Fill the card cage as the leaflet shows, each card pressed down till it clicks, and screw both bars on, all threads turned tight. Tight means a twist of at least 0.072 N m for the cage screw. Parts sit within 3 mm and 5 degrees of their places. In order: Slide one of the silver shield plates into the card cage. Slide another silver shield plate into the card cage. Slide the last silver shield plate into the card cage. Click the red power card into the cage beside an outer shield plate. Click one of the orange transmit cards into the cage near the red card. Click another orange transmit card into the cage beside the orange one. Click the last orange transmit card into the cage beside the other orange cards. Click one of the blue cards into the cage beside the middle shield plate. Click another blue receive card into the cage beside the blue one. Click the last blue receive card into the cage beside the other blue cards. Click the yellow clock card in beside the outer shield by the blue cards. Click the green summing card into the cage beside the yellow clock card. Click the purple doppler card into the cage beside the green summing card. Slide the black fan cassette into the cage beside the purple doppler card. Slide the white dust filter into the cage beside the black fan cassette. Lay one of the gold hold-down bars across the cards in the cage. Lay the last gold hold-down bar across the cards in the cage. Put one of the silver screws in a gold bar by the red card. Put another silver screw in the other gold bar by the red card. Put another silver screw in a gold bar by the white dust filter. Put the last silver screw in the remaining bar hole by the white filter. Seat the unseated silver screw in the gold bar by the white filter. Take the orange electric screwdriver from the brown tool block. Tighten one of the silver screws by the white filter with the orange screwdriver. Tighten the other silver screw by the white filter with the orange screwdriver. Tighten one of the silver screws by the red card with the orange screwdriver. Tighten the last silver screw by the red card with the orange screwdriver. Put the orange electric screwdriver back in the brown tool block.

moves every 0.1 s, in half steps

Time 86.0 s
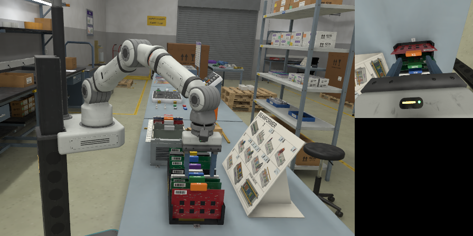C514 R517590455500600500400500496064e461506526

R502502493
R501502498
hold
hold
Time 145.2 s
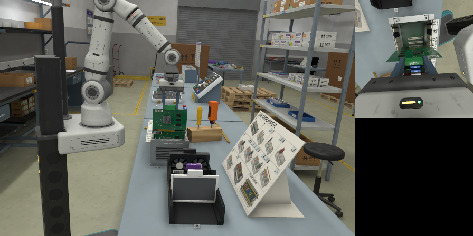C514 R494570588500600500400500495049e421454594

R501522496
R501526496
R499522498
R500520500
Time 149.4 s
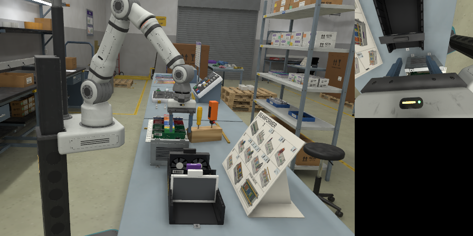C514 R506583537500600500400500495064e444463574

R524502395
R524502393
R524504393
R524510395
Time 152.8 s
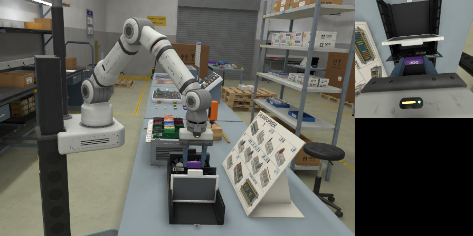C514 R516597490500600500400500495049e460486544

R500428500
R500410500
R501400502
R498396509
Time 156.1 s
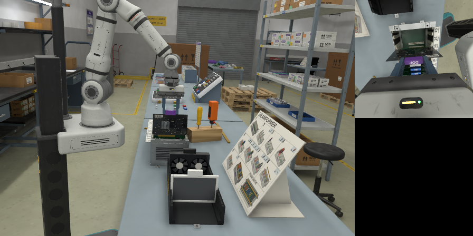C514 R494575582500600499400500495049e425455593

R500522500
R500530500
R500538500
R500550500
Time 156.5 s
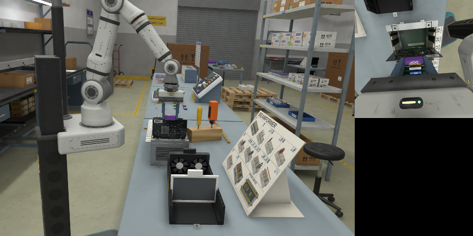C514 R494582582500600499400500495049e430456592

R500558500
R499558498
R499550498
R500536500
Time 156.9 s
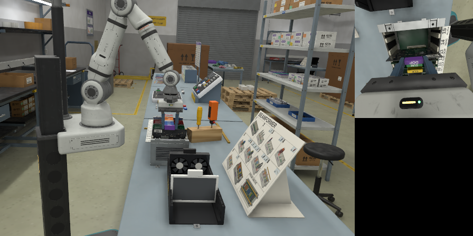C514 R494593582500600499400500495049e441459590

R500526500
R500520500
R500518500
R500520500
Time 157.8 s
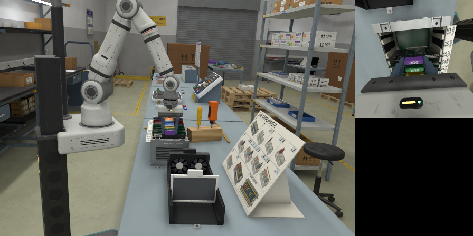C514 R494599582501600499400500495049e445461590

R500502500500500500515
hold
hold
R498498501
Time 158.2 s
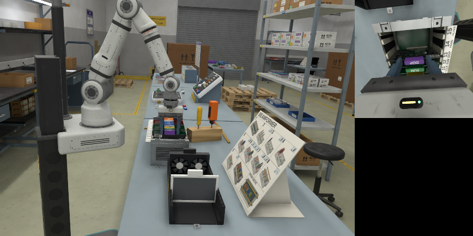C514 R495599582501600499400501495064e445461590

R498496501
R500486500
R501472498
R503450489
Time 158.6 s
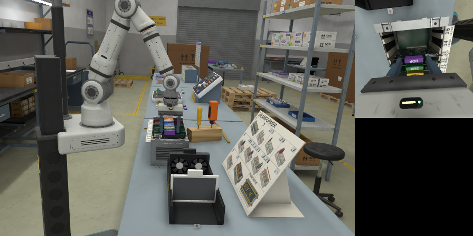C514 R494597582500600499400500495064e442460590

R509432477
R520440449
R530460424
R537482410501500502500
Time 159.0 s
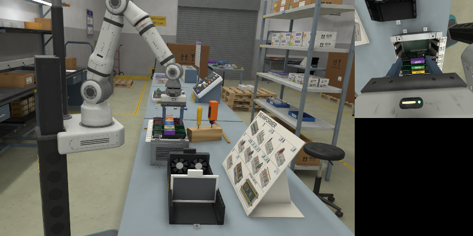C514 R498584571501600499400501495064e436458588

R536494408
R536502406500500500500
R536506406
R537510406500500500500
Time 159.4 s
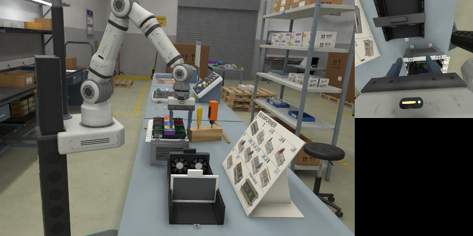C514 R506584551500600500400500495064e443462579

R536516408
R534524415
R528530426
R520524449
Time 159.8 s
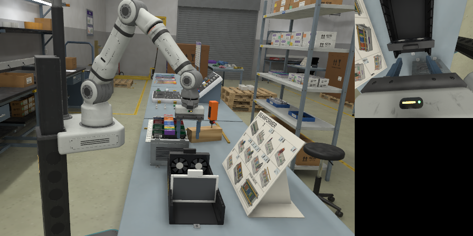C514 R513588532500600501400500495064e453469568

R511516470
R505508486
R503504495
hold
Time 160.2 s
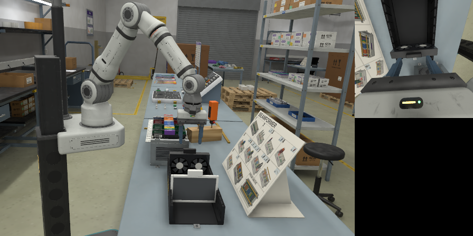C514 R515591528500600500400500495064e455471565

R500500500
hold
hold
R501510502
R499520502
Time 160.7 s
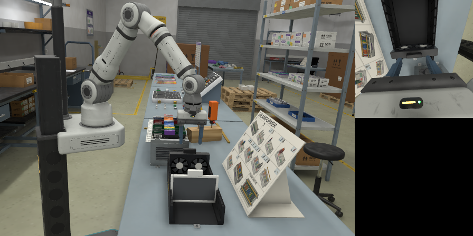C514 R515591528500600500400500495064e455471565

R499532502
R500540500
R500534500
R500524500
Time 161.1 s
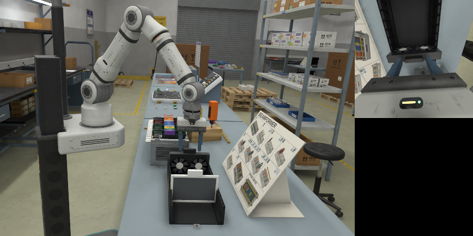C514 R515599528500600500400500495064e459474563

R501512502
hold
R500500500
R499500498500500500460
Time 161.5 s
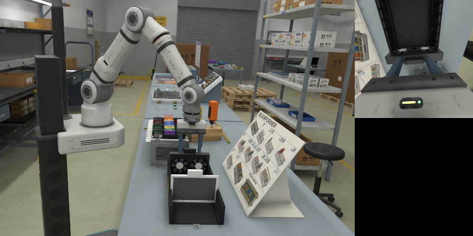C514 R515601528500600500400500495064e460475563

R500498500500500500460
R500498500500500500460
R500500500500500500460
R500500500500500500460
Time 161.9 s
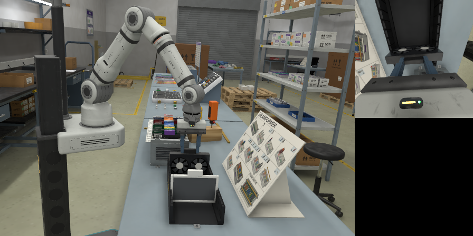C514 R515600528500600500400500495050e460475563

R500500500500500500490
R500498500500500500490
R500488500500500500490
R500472500
R500450500
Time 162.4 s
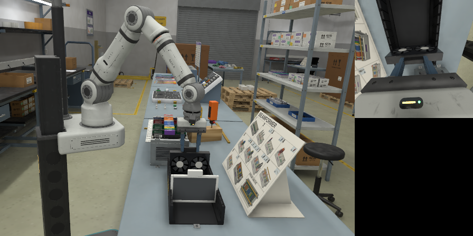C514 R515598528500600500400500495049e458474563

R500430500
R500416500
R498410501
R499404502
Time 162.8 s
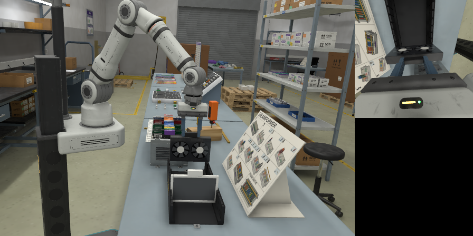C514 R515581528500600500400500495049e451467568

R496402509
R486414533
R472436561
R463462580
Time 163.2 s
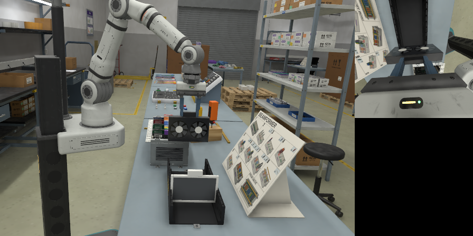C514 R512563535500600500400500495049e440461577

R461482589
R460494593
R458498594
R456500594
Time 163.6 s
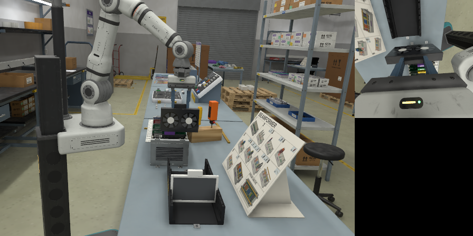C514 R503560555500600499400500495049e428456587

R458506592
R464524577
R472542561
R484542535
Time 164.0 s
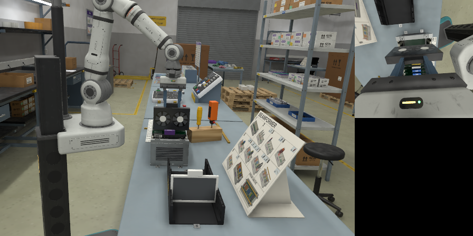C514 R495566572500600499400500495049e420454592

R495530512
R499516502
hold
R500500500
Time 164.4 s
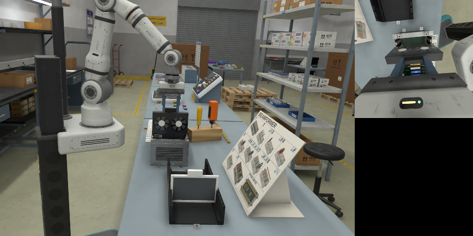C514 R494570574500600500400500495049e422454592

hold
hold
hold
R500510500
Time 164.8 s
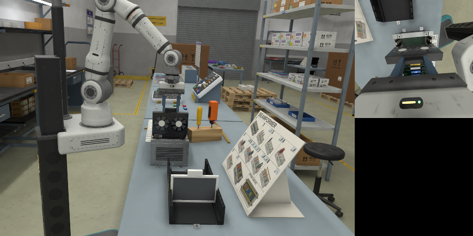C514 R495570574500600500400500495049e423455592

R500520500
R500524500
R500522500
R500520500
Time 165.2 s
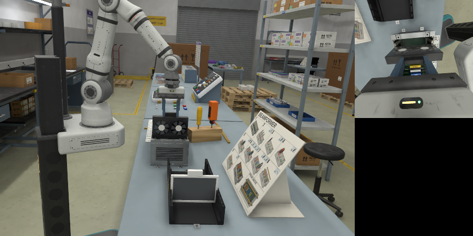C514 R495576574500600500400500495049e426455591

R500522500
R500534500
R498546501
R500556500
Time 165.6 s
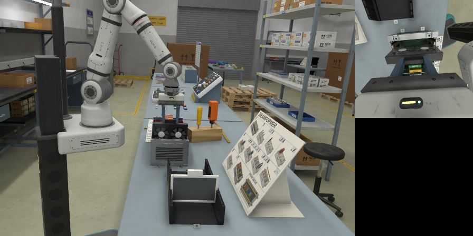C514 R495583574500600500400500495049e432457589

R500560500
R500554500
R499540498
R498526499
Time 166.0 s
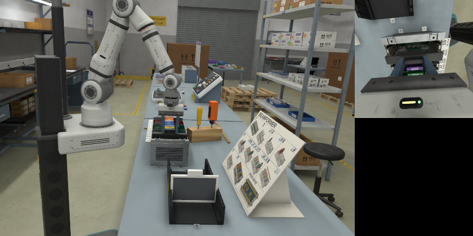C514 R495596574500600500400500495049e442460587

R498518501
R500514500
R500512500
R500506500
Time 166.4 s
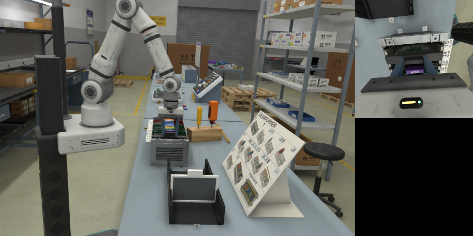C514 R495599574500600500400500495049e446461586

hold
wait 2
R500502500500500500514
hold
hold
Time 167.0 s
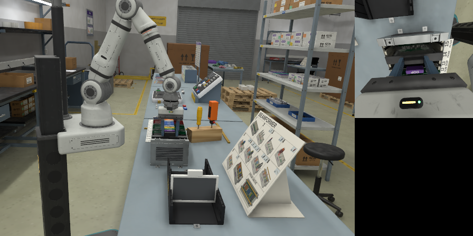C514 R495599574500600500400500495058e446462586

hold
R498496501
R498484501
R499468498
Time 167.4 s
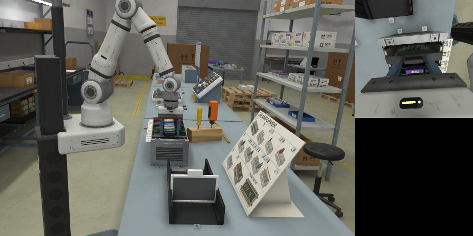C514 R495598574500600500400500495063e444461586

R504446484
R508430467
R515442438
R519466414
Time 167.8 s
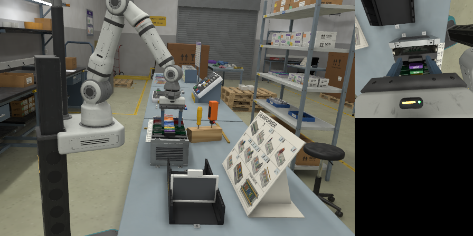C514 R496585567500600500400500495063e436458586

R523486399500500500500
R524496395
R524500395
R524500395
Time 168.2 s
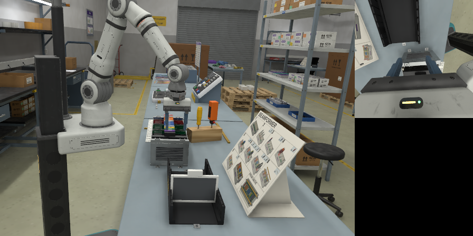C514 R501583544500600500400500495063e441461577

R524500395
R524502395
R524502395
R525500396
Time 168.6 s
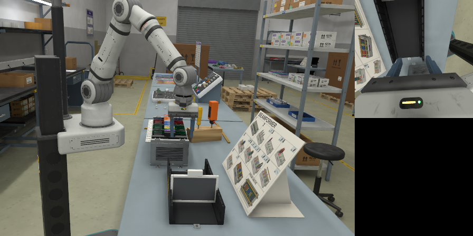C514 R506583521500600500400500495063e447467565

R525502396
R524504395
R524510395
R523514399
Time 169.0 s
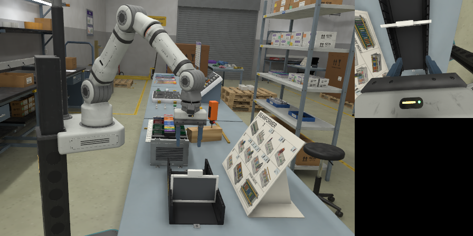C514 R512584498500600500400500495063e454476552

R523524405
R520530416
R514526441
R508516467
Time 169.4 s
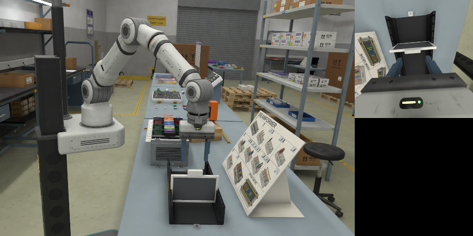C514 R516590480500600501400500495063e459488540

R504508484
R500504494
hold
hold
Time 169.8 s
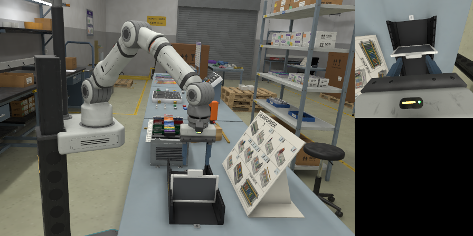C514 R516591478500600500400500495063e459489539

hold
R502500499
R502502499
R501508502
